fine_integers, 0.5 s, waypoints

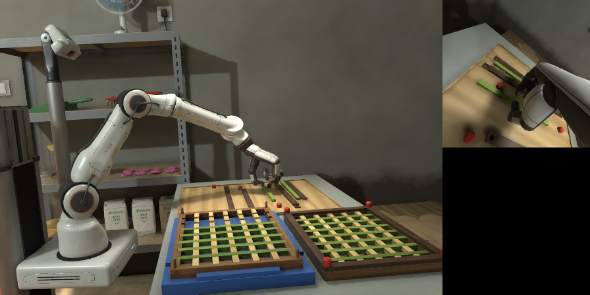R 691 370 789, 1 -2 -100, 100 10 1, 5, tips 24 47 155, 25 86 157, 9 61 105, -14 57 94, -30 56 85. Base. Camera 593 -1077 1171, -6 99 -14, 100 5 -6
69132,37025,78920,21004,23138,-93,505,2422,4745,15480,2525,8630,15700,913,6132,10473,-1402,5723,9396,-3045,5556,8470,0,0,0

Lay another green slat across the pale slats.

69153,36845,77126,21002,23303,126,469,2440,4728,15479,2519,8625,15694,907,6102,10451,-1403,5709,9349,-3020,5565,8476,-1,-1,-3
